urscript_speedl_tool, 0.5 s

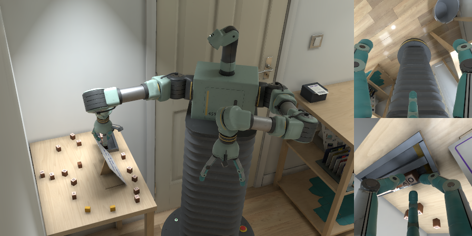R -327 1309 1716, -7 98 20, -69 10 -72, 32, tips 0 -25 146, 19 11 147, -21 13 147. L 203 1003 1144, 0 100 0, -93 0 -37, 142, tips 0 82 147, 71 -41 147, -71 -41 147. Base. Camera 1361, 2 56 83, 100 -4 0

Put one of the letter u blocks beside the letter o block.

speedl(in_tool([-0.146, 0.100, 0.007, 0.01, 0.32, 1.27]), a=5) # right
rq_move(190) # right
set_thumb([0.000, 0.000, 0.000]) # right
set_index([0.000, 0.000, 0.000]) # right
set_middle([-0.002, 0.000, 0.000]) # right
speedl(in_tool([0.000, 0.000, 0.000, 0.00, 0.00, 0.00]), a=5) # left
rq_move(0) # left
set_thumb([0.000, 0.000, 0.000]) # left
set_index([0.000, 0.000, 0.000]) # left
set_middle([0.000, 0.000, 0.000]) # left
set_base([0.000, 0.000, 0.000])
